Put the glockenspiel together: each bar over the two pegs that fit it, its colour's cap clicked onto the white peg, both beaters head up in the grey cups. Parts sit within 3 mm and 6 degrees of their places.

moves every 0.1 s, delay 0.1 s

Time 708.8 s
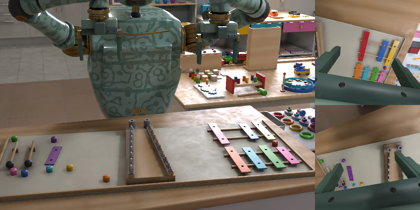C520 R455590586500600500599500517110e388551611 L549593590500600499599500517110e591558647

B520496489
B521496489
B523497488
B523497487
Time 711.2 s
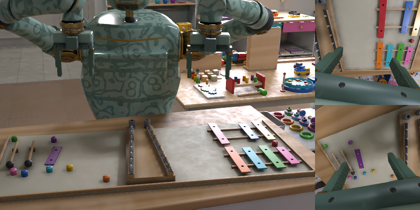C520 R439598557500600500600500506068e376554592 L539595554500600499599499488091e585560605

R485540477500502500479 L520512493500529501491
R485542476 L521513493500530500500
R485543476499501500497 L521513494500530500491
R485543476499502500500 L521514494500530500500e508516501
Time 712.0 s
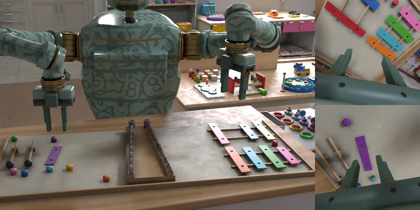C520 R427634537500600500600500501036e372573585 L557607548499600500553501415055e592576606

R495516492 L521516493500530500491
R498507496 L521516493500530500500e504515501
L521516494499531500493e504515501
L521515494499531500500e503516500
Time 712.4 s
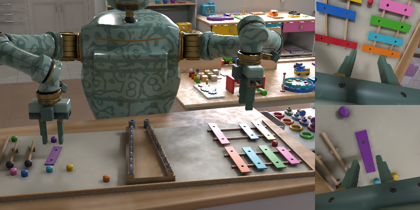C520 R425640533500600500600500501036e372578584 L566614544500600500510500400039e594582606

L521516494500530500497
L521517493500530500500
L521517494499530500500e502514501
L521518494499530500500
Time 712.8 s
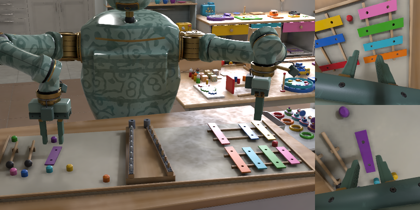C520 R425640533500600500600500501036e372578584 L576621541500600500465500406036e595590606

L521518494499530500500
L521519493500531500500
L521519493500531500500
L520518494499530500500
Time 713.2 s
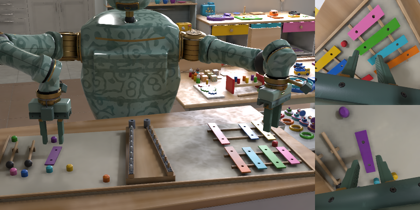C520 R425640533500600500600500501036e372578584 L585629538500600500427500432036e595597606

L520518494499530500500
L519518494500529500500
L517517495500526500500
L513513497499519499500
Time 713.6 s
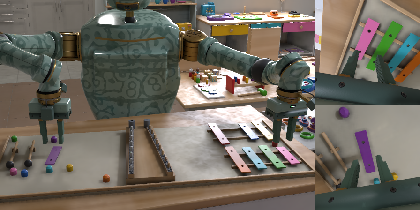C520 R425640533500600500600500501036e372578584 L594637535499600501405500469036e593604604

L508507498499512499500
L503502499
hold
L500500501500500500500
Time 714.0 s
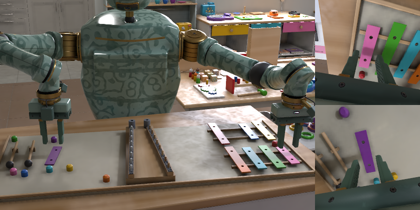C520 R425640533500600500600500501036e372578584 L597640534500600500401500484036e591607603

hold
hold
hold
R500499501 L500498500
L500497500
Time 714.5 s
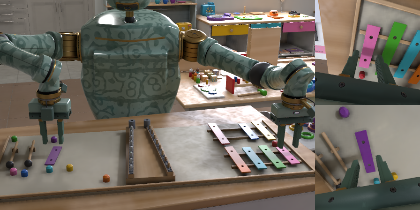C520 R425640533500600500600500501036e372578584 L597640534500600500401500484036e591607603

hold
hold
hold
R499504501
R498510501
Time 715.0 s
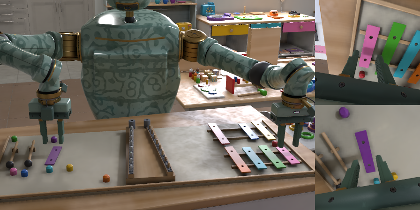C520 R425640534500600500600500501036e372578584 L597640534500600500401500484036e591607603

R498518500
R498522500
R499519500
R499513500
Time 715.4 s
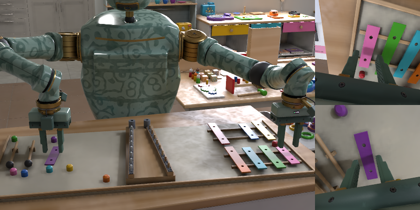C520 R424648534500600500600500501036e372582583 L597640534500600500401500484036e591607603

R500506501
R500501501
hold
R500499500499500500478
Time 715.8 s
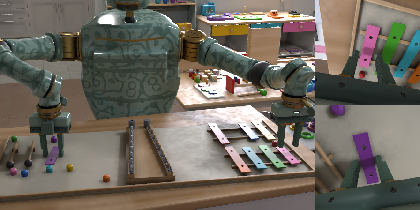C520 R424651534500600500600500501036e372584583 L597640534500600500401500484036e591607603

hold
hold
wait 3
R500493501
R501487502500501500500
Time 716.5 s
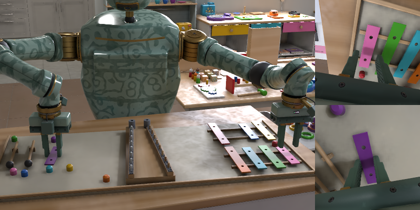C520 R424651533500600499600500501026e371584583 L597640534500600500401500484036e591607603

R510480504500506500500
R521476507501513500500
R533478511501521500500
R541482514500526500500
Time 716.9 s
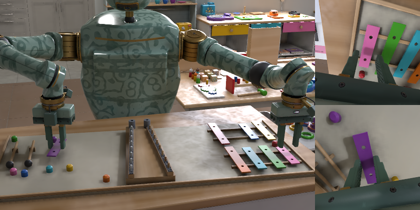C520 R428643535500600500600500491026e373580582 L597640534500600500401500484036e591607603

R544484515500528500500
R544485515500529500500
R545488515500529500500
R545490515500529500500
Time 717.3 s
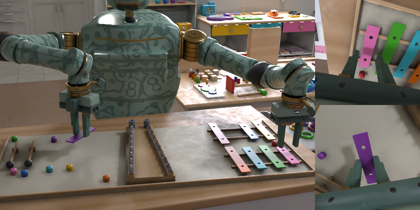C520 R447636541500600500588500452026e384577578 L597640534500600500401500484036e591607603

R544494515500529499500
R544498515500529499500
R545501515500529499500
R544503514500528500500
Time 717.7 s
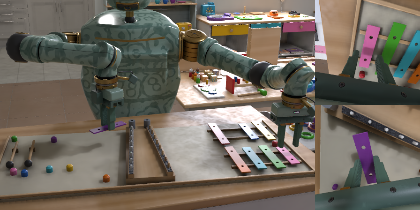C520 R466634548500600500559500419026e398578573 L597640534500600500401500484036e591607603

R541504513500527500500
R536504512500524499500e531512496
R527503509499517499500
R516503506499510500500
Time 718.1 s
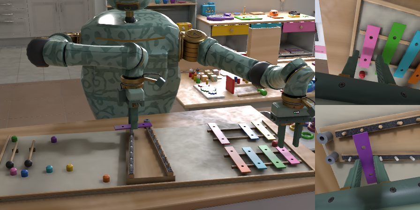C520 R485635554500600500523500403026e414581571 L597640534500600500401500484036e591607603

R507501503500505500500
hold
R499499501500500499500
hold
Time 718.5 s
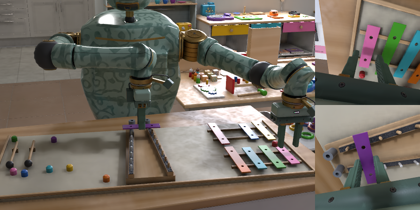C520 R489636555500600500513500401026e418582571 L597640534500600500401500484036e591607603

hold
R501503500
R502507501499500501500
R501507501
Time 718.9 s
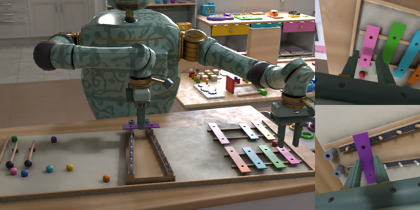C520 R489637555501600500513500401026e417583570 L597640534500600500401500484036e591607603

R500506501
R500506501
R500506500
R500506500
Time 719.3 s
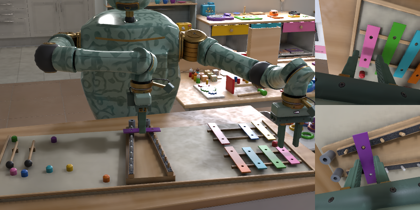C520 R489640555500600499513499401026e418585570 L597640534500600500401500484036e591607603

R500505501
hold
hold
hold
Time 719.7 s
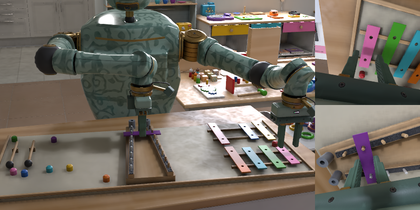C520 R490642555500600499513499401026e418586570 L597640534500600500401500484036e591607603

R499500500500500500510 L500506499
R499500500500500500507 L500513497
L500516497
R500499501 L500514499
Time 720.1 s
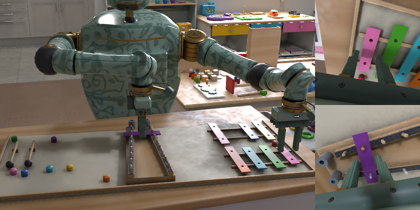C520 R489642555500600499513499401033e418586570 L597643533500600500401500484036e590608603

L500508501
hold
hold
L499500500499500500478
hold
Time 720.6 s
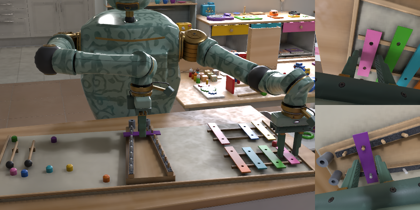C520 R489642555500600499513499401033e418586570 L597647533500600500401500484036e590610603

hold
hold
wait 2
R500492500 L500493501
R497485501 L497486501500499500500
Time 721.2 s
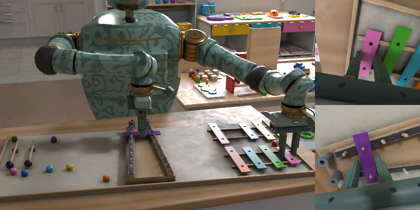C520 R489642555500600499513499401033e418586570 L597647533500600499401500484026e590611603

R483483502 L483485505500493500500
R466485503500500500497 L466488510500486500500
R453488503 L455489514500482500500
R447492504501500500500 L450489516500481500500
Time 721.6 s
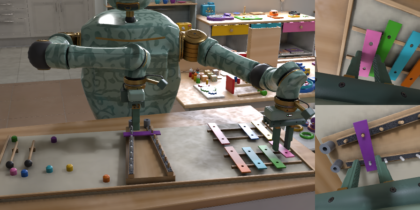C520 R482636556500600499513499401030e411582571 L590642535501600499404500473026e592609605

R444497504 L449490517501480500500
R444501504 L449491516501479501500
R444504504e451506518 L449491516501479501500
R444506504 L449491516501479501500
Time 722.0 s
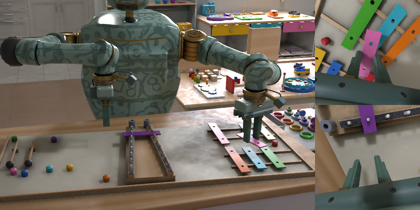C520 R459634556501600499513499401030e388581575 L568638541501600499416500446026e594604606

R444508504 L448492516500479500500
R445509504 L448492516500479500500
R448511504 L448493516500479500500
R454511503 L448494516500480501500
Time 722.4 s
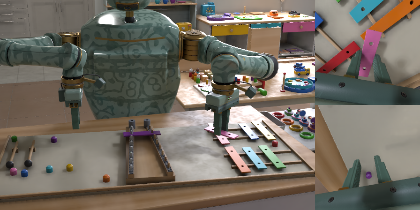C520 R435638558501600500513500401030e367584586 L546635548501600499436500423026e591599602

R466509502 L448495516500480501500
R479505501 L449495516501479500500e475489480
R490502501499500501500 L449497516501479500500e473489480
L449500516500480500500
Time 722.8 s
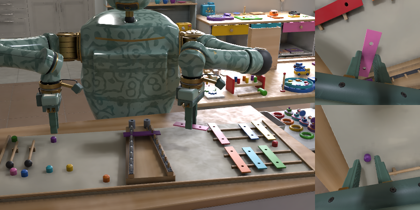C520 R419642558500600500513500401030e357586596 L524633555501600500463500407026e583593594

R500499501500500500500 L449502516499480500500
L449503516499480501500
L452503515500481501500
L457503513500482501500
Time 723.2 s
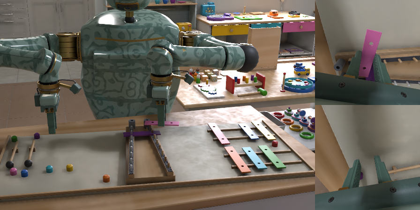C520 R419642558500600499514499401030e356586596 L502634561501600500492500400026e569587586

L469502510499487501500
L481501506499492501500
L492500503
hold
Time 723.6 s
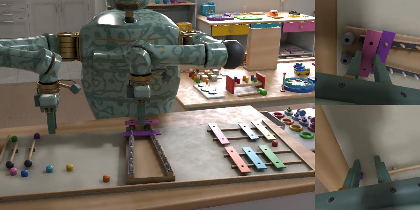C520 R418642558500600499514499401030e356586596 L488636565501600499513499401026e558584582

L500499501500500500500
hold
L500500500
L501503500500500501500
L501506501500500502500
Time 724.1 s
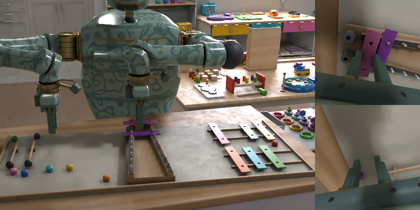C520 R419642558500600499514499401030e356586596 L487636566500600499513499401026e558584582

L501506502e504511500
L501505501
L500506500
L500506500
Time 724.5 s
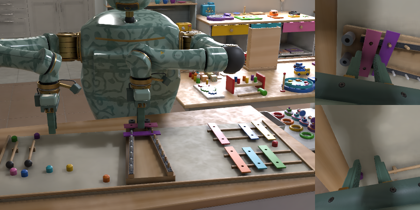C520 R419642558500600499514499401030e356586596 L488639566499600499513499401026e559587582

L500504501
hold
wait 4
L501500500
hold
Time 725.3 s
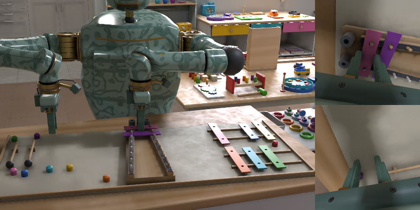C520 R419642558500600499514499401030e356586596 L488640566499600499513499401026e559589581

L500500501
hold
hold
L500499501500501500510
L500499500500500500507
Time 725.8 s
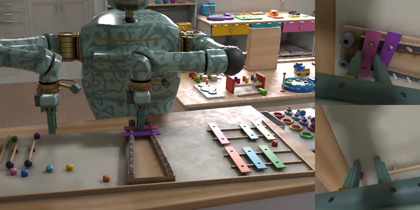C520 R419642558500600499514499401030e356586596 L488640566499600499513499401026e559589581

R500500500 L500499500500500500500
R499499500500501502500 L500493500
R499499501500503506497 L503487501500501500500
R498498501499506510500 L516486503500508500500
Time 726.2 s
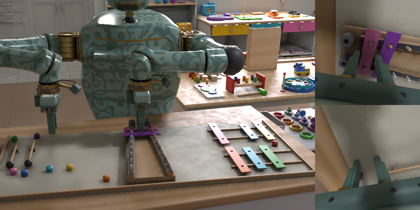C520 R418642558499600500513500401030e356586596 L488639566499600499513500401033e559588581

R497497502499509514500 L531488504500515500500
R497496502500511518500 L544491505500521500500
R496496503500511520500 L550494507501525500503
R496496503501511520500 L552497507501526500500
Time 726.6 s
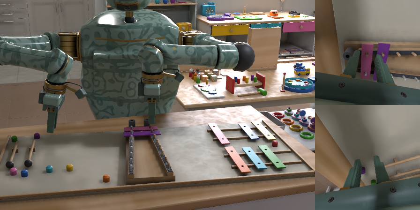C520 R417641559479598500501500400027e363581590 L500634567499600499493499400033e570587586

R496495504502512520500 L553499506500526500500
R497495504503512520500 L553501507500526499500e540516531
R497495505504511519500 L554502507500526499500
R497495504504511518500 L554504507500527499500
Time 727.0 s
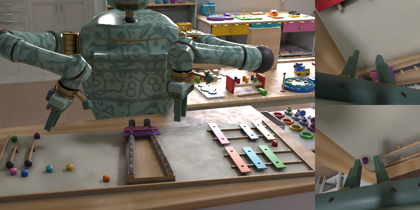C520 R415639560452587509483500401027e376574582 L522633570498600500456499410036e588592598

R497495504504510516500 L553505506500527499500
R499496503503507512500 L553506506500526499500
R499497503502504507500 L553507507500525499500
R499498502501502503500 L553508507500526499500
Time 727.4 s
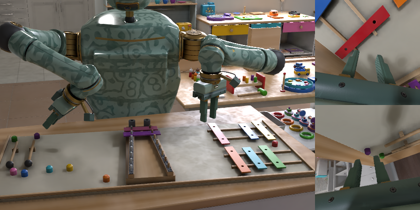C520 R414637561435573521469500405027e388570578 L545636573499600500424499435036e601598615

L551508507499526500500
R500500500 L548508506499524500500
L543508505500521499500
L532506504500516499500
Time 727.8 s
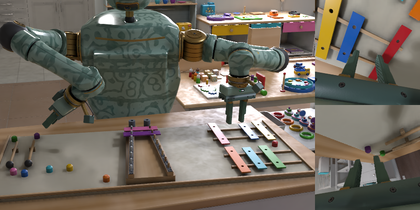C520 R414637562433571523467499406027e390570577 L567639576499600499406499467036e609600633

L519504503499510499500
L509502502499505499500
L502500501500502500500
hold
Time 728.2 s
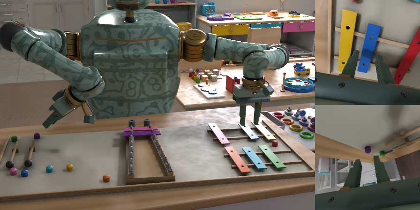C520 R414637562433571523467499405027e390570577 L576641577501600499401500484036e611600639

hold
hold
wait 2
L499499500
hold
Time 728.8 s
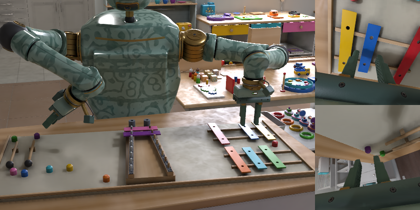C520 R414637562433571523467500405027e390570577 L576641577500600499401500484036e611600639

hold
hold
R498500501499500497500 L505499501
R496501502498500494500 L512498503
R493502503496500488500 L522498505
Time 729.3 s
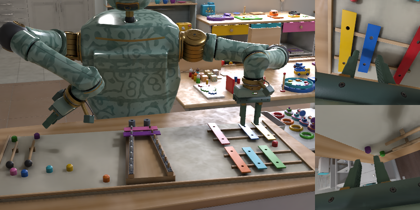C520 R414637562435572522467500405027e389570578 L577641577500600499401500484036e611599640

R491502504494500483500 L528499505
R489503505493500480500 L524500504
R488504505492500478500 L516501503
R488505504492500477500 L508500502
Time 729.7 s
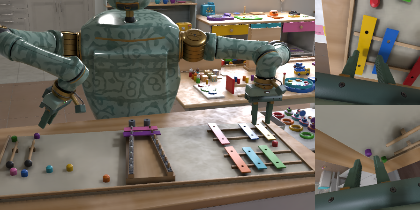C520 R410638563453587516468500405027e372574585 L587641579500600499401500484036e612597646

R488505504492500477500
R489505504492500479500
R490504504493500481500
R493503502495500486500
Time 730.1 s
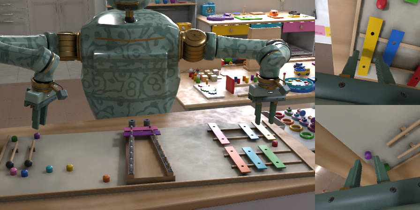C520 R405641565485599505468500405027e352584601 L589641579500600499401500484036e613596647

R496502501497500492500
R498501501498500496500
hold
hold
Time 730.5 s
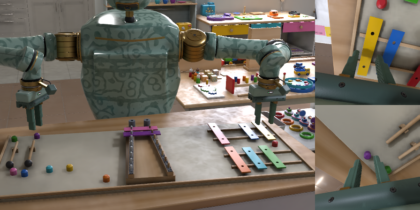C520 R403642565500600499468499405027e346588611 L589641579500600499401500484036e613596647

hold
R501503500
R501507500501500500500
R500513500
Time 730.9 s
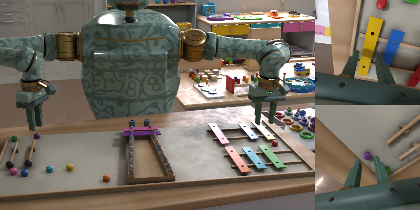C520 R403643565500600499468499405027e346588611 L589641579500600499401500484036e613596647

R500517500
R500514500
R500509501
R500504501
